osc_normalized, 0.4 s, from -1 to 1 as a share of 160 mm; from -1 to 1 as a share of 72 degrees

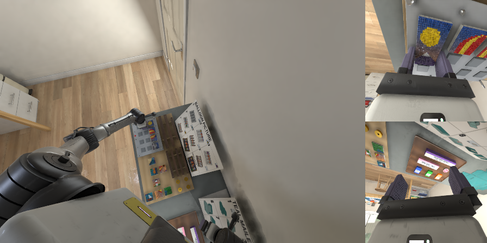R 74 -210 1077, -20 7 -98, -7 -100 -6, 94. L 328 459 855, 0 0 -100, -63 -78 0, 47. Base. Camera 207 31 1794, 30 20 -93, 56 -83 0

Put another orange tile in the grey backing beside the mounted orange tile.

[0.000, 0.000, 0.000, 0.000, 0.000, 0.000, -1.00, -0.003, -0.007, 0.092, 0.000, 0.000, 0.000, -0.26, 0.000, 0.000, 0.000]
